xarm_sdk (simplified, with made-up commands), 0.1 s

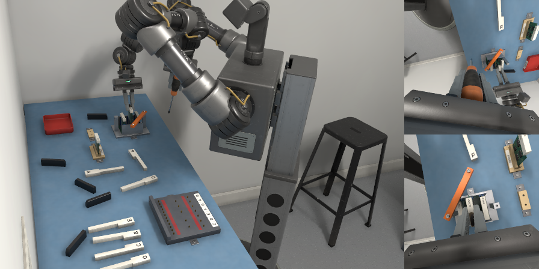R 521 -74 107, -25 34 -91, 80 60 0, 11. L 317 -14 268, 21 -23 -95, 96 22 16, 29. Base. Camera -78 1337 892, 17 -85 -50, -96 -25 9
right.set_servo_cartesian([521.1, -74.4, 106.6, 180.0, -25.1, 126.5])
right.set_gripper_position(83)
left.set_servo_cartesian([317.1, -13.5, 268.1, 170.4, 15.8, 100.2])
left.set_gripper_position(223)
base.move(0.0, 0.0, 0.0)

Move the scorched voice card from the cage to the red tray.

right.set_servo_cartesian([519.9, -74.8, 132.4, 180.0, -25.0, 126.6])
right.set_gripper_position(0)
left.set_servo_cartesian([316.5, -13.4, 268.7, 170.4, 15.8, 100.2])
left.set_gripper_position(2)
